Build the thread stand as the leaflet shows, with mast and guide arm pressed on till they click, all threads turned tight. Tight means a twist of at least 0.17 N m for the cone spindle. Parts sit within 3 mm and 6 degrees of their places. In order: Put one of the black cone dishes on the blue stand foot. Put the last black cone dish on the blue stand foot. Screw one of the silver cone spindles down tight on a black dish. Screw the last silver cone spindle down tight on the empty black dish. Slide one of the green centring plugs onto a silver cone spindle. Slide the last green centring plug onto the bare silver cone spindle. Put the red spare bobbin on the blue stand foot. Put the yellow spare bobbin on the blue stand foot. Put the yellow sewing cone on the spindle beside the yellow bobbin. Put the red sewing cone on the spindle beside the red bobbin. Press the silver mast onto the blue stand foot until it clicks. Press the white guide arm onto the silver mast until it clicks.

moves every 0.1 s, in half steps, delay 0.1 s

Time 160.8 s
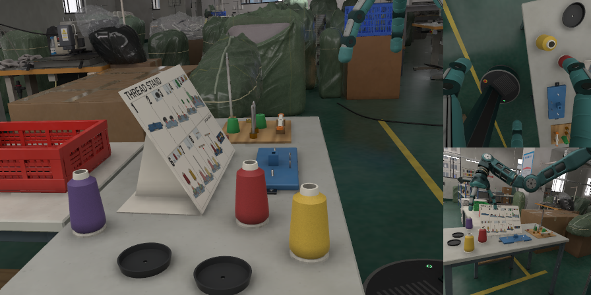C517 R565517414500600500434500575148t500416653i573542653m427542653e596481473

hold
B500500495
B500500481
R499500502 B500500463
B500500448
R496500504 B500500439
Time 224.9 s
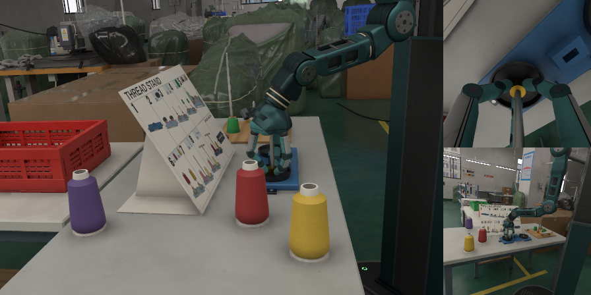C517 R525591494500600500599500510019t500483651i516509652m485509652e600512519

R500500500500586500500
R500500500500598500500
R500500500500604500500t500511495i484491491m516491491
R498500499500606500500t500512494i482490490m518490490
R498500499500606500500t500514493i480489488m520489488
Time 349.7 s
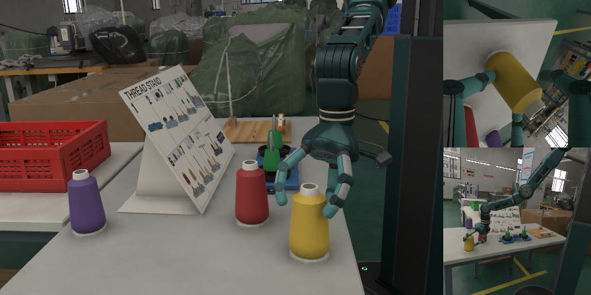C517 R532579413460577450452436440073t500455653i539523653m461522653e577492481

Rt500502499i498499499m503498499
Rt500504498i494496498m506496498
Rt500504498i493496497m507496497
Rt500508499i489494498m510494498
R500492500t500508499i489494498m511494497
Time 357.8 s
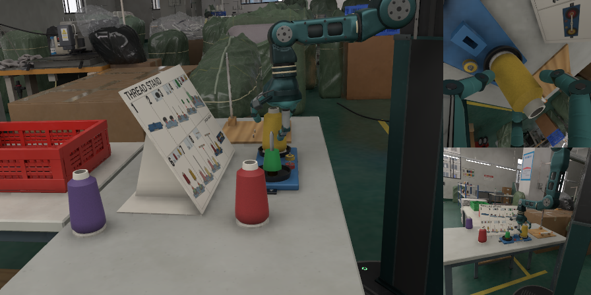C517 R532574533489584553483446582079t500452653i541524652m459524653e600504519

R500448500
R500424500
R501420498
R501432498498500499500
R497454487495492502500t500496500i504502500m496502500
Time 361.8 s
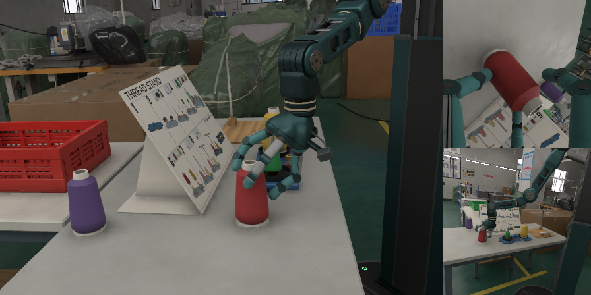C517 R511579445437577487425436485087t500448653i545526652m455526653e576497494

hold
Rt500503500i498499500m502499500
Rt500508500i493496500m507496500
Rt500512500i490494500m510494500
Rt500512500i490494500m510494500
Rt500499500i490494500m511494500
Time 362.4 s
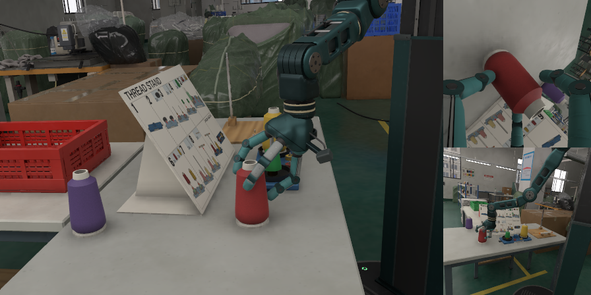C517 R511579445437577487425436485074t500455653i539523653m461523653e575496493

Rt500501499i498499499m502499499
Rt500505498i495497498m505497498
R500500500t500508499i494496498m505497498
Rt500509499i490494498m509495498
Rt500509498i489493497m511494497
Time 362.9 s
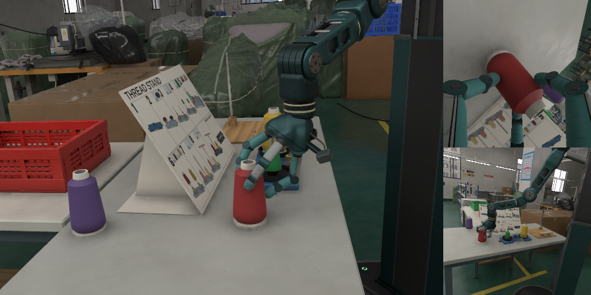C517 R511579445437577487425436484060t500461652i534519652m467519652e575496493

R500498500t500509498i488493497m512493497
R500486500t500510497i486492496m513493496
R500472500i485492496m514492496
R500464500i483491495m516492495
R502466501t500507498i482491494m517491494
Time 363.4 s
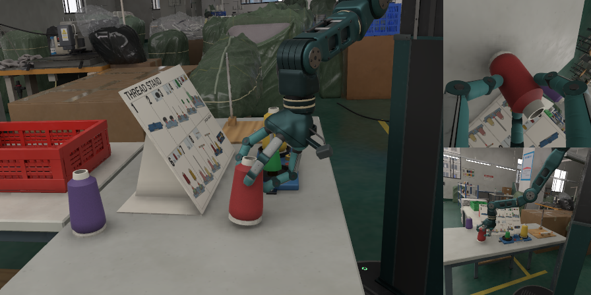C517 R511576445437577487425436484055t500467651i533519652m468518652e576497494

R500480500i481490493m519491493
R500494500t500508498i480490493m520490493
Rt500509498i478490493m521490493
Rt500510497i477490492m522490492
R502498501t500508498i480492494m519492494
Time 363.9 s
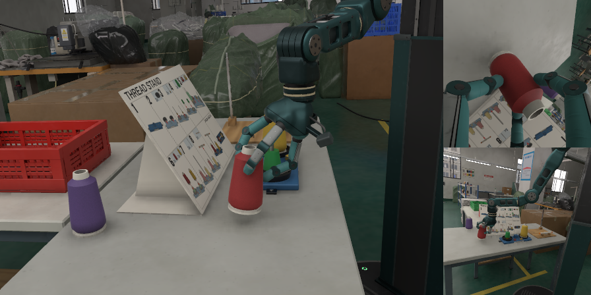C517 R511572445437577487425436485054t500467651i532519652m468518652e578498496

R504492506499496502500t500506498i482493495m517494495
R506484514498492504500t500505499i484495496m515495496
R512470526497484505500t500504499i485496496m514496496
R517458538496474509500t500503499i485496496m514497496
R522448551495466511500t500503499i486497496m513497496
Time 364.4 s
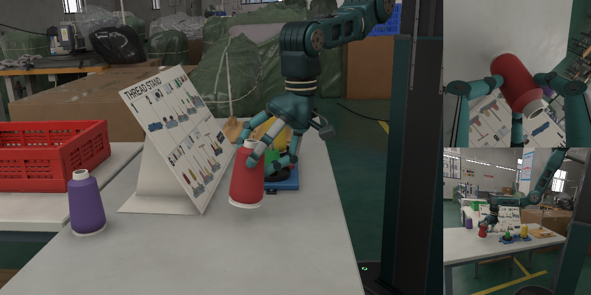C517 R512568448437575482427434480055t500467651i533519652m468518652e582500501

R523442561496458512500i486497497m513498497
R524438568498454513500t500502500i486498497m513498497
R524438572501450512500i487498497m513498497
R523442574506448510500t500501500i486498497m513498497
R522448573512448508500i486498497m513498497
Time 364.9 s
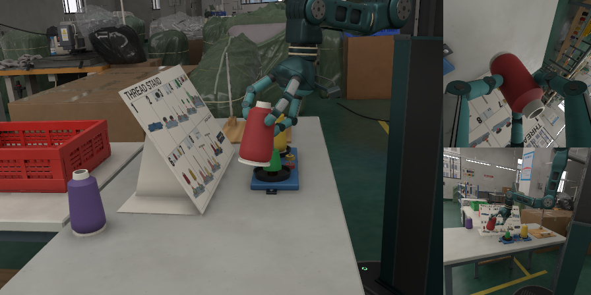C517 R519552464443569455447427456055t500466652i533519652m468518652e598504518

R515456572514450507500i486498497m513499497
R512466571516450504500i486498497m513499497
R509476572519448498500i486498497m513499497
R504488569521446495500i486498497m513499497
R498502564521448488500i486498497m513499497
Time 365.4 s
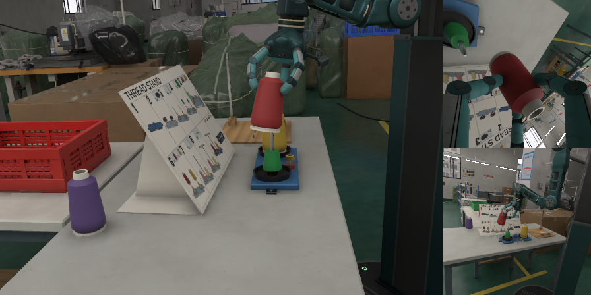C517 R525542484467574441478434428056t500466652i533519652m468518652e602504520

R493512555519452485500i486498497m513499497
R490516538514464485500i486498497m513499497
R492518521509476487500i486498497m513499497
R497510510505488494500i486498497m513499497
Ri486498497m513499497
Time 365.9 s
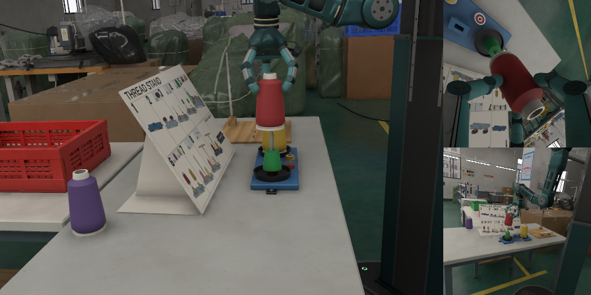C517 R524545497500584445501445416056t500466652i533519652m468518652e589503518

Ri486498496m513499497
Ri486498496m513499497
R498500499i486498496m513499497
R497504496503500499500i487499497m512499497
R498508495i487499497m512499497
